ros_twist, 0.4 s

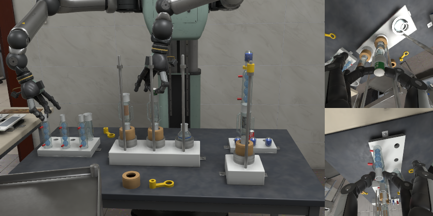R 504 -507 165, 3 34 -94, -99 11 1, 12, tips 0 -15 144, 23 82 144, 0 14 146, -23 85 142. L 525 -62 265, 12 -16 -98, 71 70 -3, 17, tips 0 19 128, 23 -77 145, 0 -15 130, -23 -78 145. Base. Camera 1784 105 611, -95 -10 -31, -10 99 -3

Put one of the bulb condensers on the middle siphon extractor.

right_twist: {linear: {x: 0.000, y: 0.000, z: 0.000}, angular: {x: 0.00, y: 0.00, z: 0.00}}
right_gripper: {position: 0.000}
right_thumb: {thumb_x: 0.000, thumb_y: -0.002, thumb_z: 0.002}
right_index: {index_x: 0.000, index_y: -0.009, index_z: 0.002}
right_middle: {middle_x: 0.000, middle_y: 0.000, middle_z: 0.000}
right_ring: {ring_x: 0.000, ring_y: -0.013, ring_z: 0.005}
left_twist: {linear: {x: 0.000, y: 0.000, z: 0.000}, angular: {x: 0.00, y: 0.00, z: 0.00}}
left_gripper: {position: 0.019}
left_thumb: {thumb_x: 0.000, thumb_y: 0.010, thumb_z: 0.003}
left_index: {index_x: 0.000, index_y: 0.000, index_z: 0.000}
left_middle: {middle_x: 0.000, middle_y: -0.020, middle_z: 0.008}
left_ring: {ring_x: 0.000, ring_y: 0.000, ring_z: 0.000}
cmd_vel: {linear: {x: 0.000, y: 0.000}, angular: {z: 0.000}}
